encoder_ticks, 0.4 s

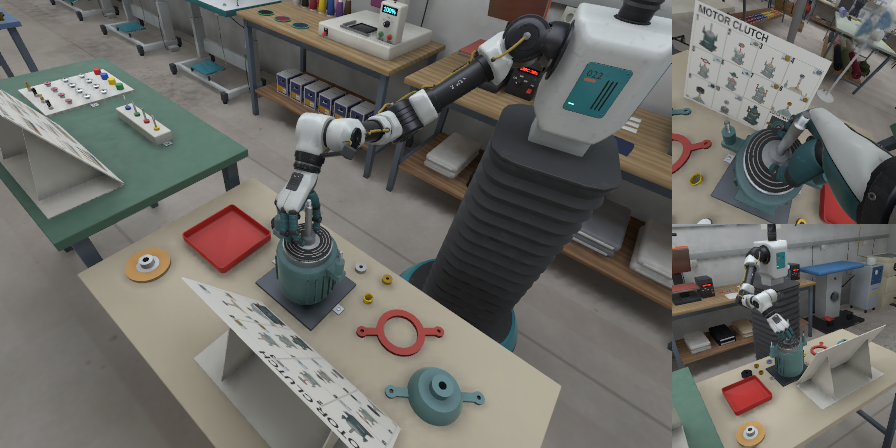R joints 27 40 83 49 -71 13, 562 -448 203, 6 32 -95, 98 -20 0, 42, tips 15 18 124, 24 75 126, 6 74 126, -10 40 66, -22 39 59. Torso joints 374. Base. Camera 1012 -185 770, -64 -28 -71, -47 88 8
2361,2503,2991,2608,1237,2199,42,15,18,124,24,75,126,6,74,126,-10,40,66,-22,39,59,374,0,0,2048

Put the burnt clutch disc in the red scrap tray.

2356,2498,2986,2603,1246,2195,12,16,40,120,23,58,123,6,59,122,-10,40,63,-21,39,57,374,0,0,2048
